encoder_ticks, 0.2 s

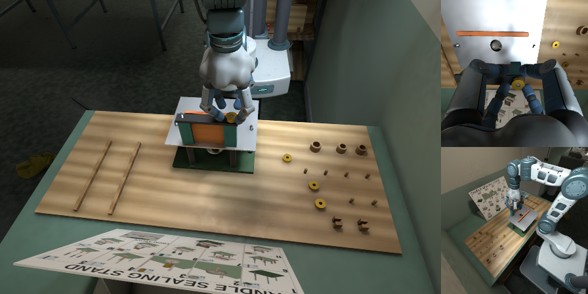R joints 9 -12 -13 111 -1 82 -38, 489 -5 1084, 1 0 -100, 74 67 1, 42, tips 0 -26 157, 26 0 157, 0 35 159, -26 0 157. Torso joints 573. Base. Camera 927 29 1500, -61 -9 -78, -7 100 -6
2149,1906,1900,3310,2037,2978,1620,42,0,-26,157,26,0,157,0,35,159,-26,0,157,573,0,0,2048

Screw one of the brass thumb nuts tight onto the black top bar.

2154,1911,1953,3262,2050,2976,1605,33,0,-27,157,26,0,158,0,25,157,-24,0,156,573,0,0,2047
